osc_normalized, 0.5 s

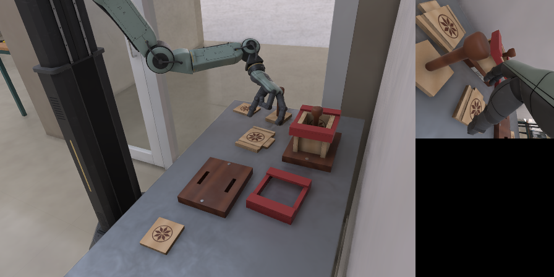R 588 186 74, -9 -49 -87, 95 -29 7, 109, tips 20 -8 149, 30 120 150, 8 120 150, -13 48 79. Base. Camera 878 -772 635, -41 73 -54, 89 44 -9

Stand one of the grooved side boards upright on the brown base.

[-0.014, 0.001, -0.034, -0.017, 0.008, 0.030, -0.89, 0.000, 0.000, 0.000, 0.000, 0.000, 0.000, 0.000, 0.000, 0.000, 0.000, 0.000, 0.000, 0.000, 0.000, 0.000]
